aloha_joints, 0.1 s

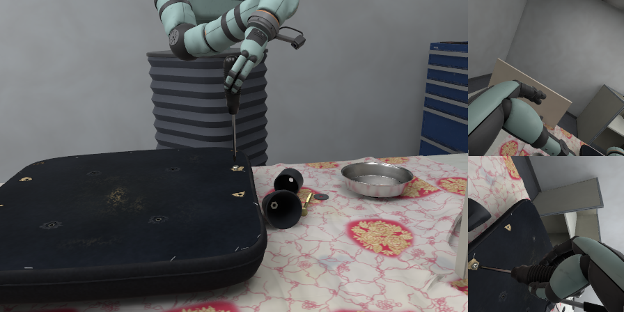R joints 34 21 5 78 26 -143 90, 469 -456 249, -46 -23 -86, 47 -88 -1, 26, tips 14 20 104, 18 58 105, 3 58 105. L joints 65 50 -35 86 -91 50 -137, 576 73 576, -13 -95 -30, -99 12 2, 81, tips 13 10 103, 18 -89 104, 3 -89 105. Torso joints 374. Camera 983 -1083 354, -61 73 -29, 77 63 -4
[1.136, 0.877, -0.613, 1.503, -1.583, 0.867, -2.396, 1.00, 0.013, 0.010, 0.103, 0.018, -0.089, 0.104, 0.003, -0.089, 0.105, 0.595, 0.369, 0.085, 1.362, 0.446, -2.494, 1.566, 0.32, 0.014, 0.020, 0.104, 0.018, 0.058, 0.105, 0.003, 0.058, 0.105, 0.374]

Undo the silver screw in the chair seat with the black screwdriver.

[1.135, 0.878, -0.613, 1.505, -1.583, 0.867, -2.395, 1.00, 0.013, 0.010, 0.103, 0.018, -0.089, 0.104, 0.003, -0.089, 0.105, 0.590, 0.372, 0.077, 1.352, 0.444, -2.476, 1.565, 0.14, 0.015, 0.045, 0.096, 0.017, 0.043, 0.100, 0.004, 0.050, 0.102, 0.374]
